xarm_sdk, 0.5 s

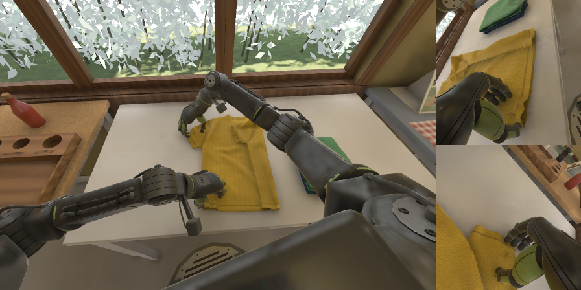R 575 -100 17, -1 -1 -100, 1 100 -1, 47, tips 15 16 124, 21 77 125, 4 78 125, -13 78 121, -28 80 110. L 285 -72 18, -1 0 -100, -26 97 0, 47, tips 15 -16 124, 21 -78 126, 4 -78 125, -13 -78 122, -28 -80 109. Base. Head -20 52. Camera 93 -26 547, 58 -21 -79, -34 -94 0
right.set_servo_cartesian([574.8, -99.7, 16.5, -179.3, -0.4, 179.3])
right.set_gripper_position(414)
right.move_thumb(14.8, 15.8, 124.4)
right.move_index(21.3, 77.4, 125.5)
right.move_middle(4.0, 77.8, 125.4)
right.move_ring(-12.5, 77.8, 121.3)
right.move_little(-27.6, 80.2, 109.6)
left.set_servo_cartesian([285.4, -72.0, 18.2, 179.8, -0.8, -165.2])
left.set_gripper_position(416)
left.move_thumb(15.2, -15.8, 124.3)
left.move_index(21.1, -77.9, 125.8)
left.move_middle(4.2, -77.6, 125.2)
left.move_ring(-12.9, -77.9, 122.0)
left.move_little(-27.8, -80.3, 109.0)
base.move(0.0, 0.0, 0.0)
head.move(-19.9, 52.1)

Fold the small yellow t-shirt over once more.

right.set_servo_cartesian([574.2, -100.0, 10.9, -179.2, -0.5, 179.3])
right.set_gripper_position(413)
right.move_thumb(14.9, 15.4, 124.4)
right.move_index(20.3, 77.8, 125.4)
right.move_middle(3.8, 77.5, 125.7)
right.move_ring(-12.5, 77.9, 121.2)
right.move_little(-27.5, 79.7, 109.5)
left.set_servo_cartesian([285.7, -71.6, 12.0, 179.8, -0.9, -165.2])
left.move_thumb(15.4, -16.0, 124.3)
left.move_index(21.1, -78.0, 125.8)
left.move_middle(4.3, -77.7, 125.1)
left.move_ring(-12.8, -78.0, 122.0)
left.move_little(-27.8, -80.3, 109.1)
base.move(0.1, 0.1, 0.0)
